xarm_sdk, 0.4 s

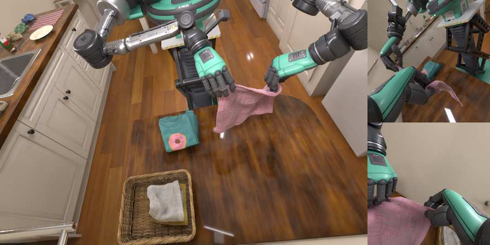R 476 90 1138, 31 28 -91, 92 13 36, 0, tips 16 48 121, 27 55 126, 4 55 126, -13 49 122, -28 51 109. L 443 253 1089, -4 -10 -99, 35 93 -11, 0, tips 21 -44 122, 22 -59 127, 4 -53 125, -13 -50 123, -27 -50 109. Base. Camera 853 16 1556, -56 -13 -82, 7 98 -20
right.set_servo_cartesian([475.6, 90.0, 1138.0, 158.5, -12.8, 103.0])
right.set_gripper_position(0)
right.move_thumb(16.1, 47.8, 121.2)
right.move_index(27.0, 54.8, 125.6)
right.move_middle(3.6, 55.4, 125.8)
right.move_ring(-12.7, 49.3, 121.8)
right.move_little(-27.6, 51.0, 109.0)
left.set_servo_cartesian([443.5, 252.6, 1089.1, -173.7, -0.3, 159.4])
left.set_gripper_position(0)
left.move_thumb(21.0, -44.2, 122.2)
left.move_index(22.3, -58.6, 126.6)
left.move_middle(3.9, -52.6, 124.9)
left.move_ring(-13.0, -49.7, 122.7)
left.move_little(-27.1, -50.5, 109.3)
base.move(0.0, 0.0, 0.0)

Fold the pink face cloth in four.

right.set_servo_cartesian([471.9, 97.5, 1158.3, 161.3, -7.0, 99.2])
right.move_thumb(20.1, 74.8, 105.1)
right.move_index(19.3, 36.0, 116.8)
right.move_middle(4.6, 43.8, 119.8)
right.move_ring(-12.7, 48.4, 121.8)
right.move_little(-27.1, 51.7, 109.0)
left.set_servo_cartesian([442.6, 256.8, 1079.6, -173.8, -0.4, 159.5])
left.move_thumb(20.4, -74.0, 105.1)
left.move_index(19.2, -34.0, 115.5)
left.move_middle(4.7, -43.5, 119.8)
left.move_ring(-12.2, -44.5, 120.0)
left.move_little(-27.1, -50.9, 109.3)
